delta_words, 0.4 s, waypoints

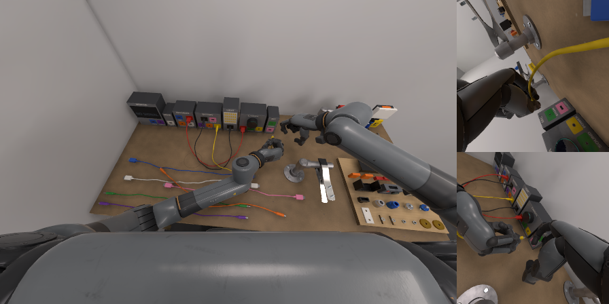R 252 490 380, -6 100 3, -56 -6 83, 21, tips 18 19 108, 26 71 109, 6 44 74, -13 40 66. L 185 532 384, 19 21 96, -98 -5 20, 0, tips 20 -39 123, 24 -58 126, 6 -51 121, -12 -33 68. Base. Head 0 58. Camera 1440, 0 85 53, 100 0 0

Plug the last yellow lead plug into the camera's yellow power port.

R right 2 down 1 tipaway 0 close 2t500501500i500500500m500500500r500500501 L left 32 down 10 away 40 tipnear 2 ccw 15 tipleft 10 open 1t501491497i499510497m500497501r500500499 B500500500
